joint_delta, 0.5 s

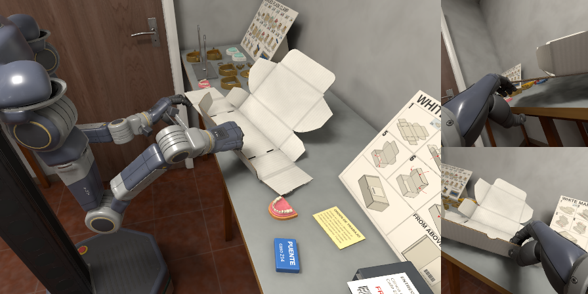R joints 26 12 1 120 36 -75 -3, 500 -250 93, 43 37 -82, 90 -16 40, 0, tips 15 39 123, 24 49 125, 6 52 125, -10 43 56, -22 42 51. L joints 29 -10 -73 104 -93 -54 92, 471 30 51, 82 1 -57, -54 -33 -78, 57, tips 15 -11 125, 21 -83 126, 4 -83 125, -13 -84 122, -27 -83 111. Torso joints 534. Base. Camera 163 -815 598, 37 69 -62, 87 -49 -3

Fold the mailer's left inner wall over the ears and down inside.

R501499501501503499501501t507535480i494482490m498481489r500500500l501499501 L436751457435709352520500t500500500i500500499m500500500r500500500l499496498 B500500500
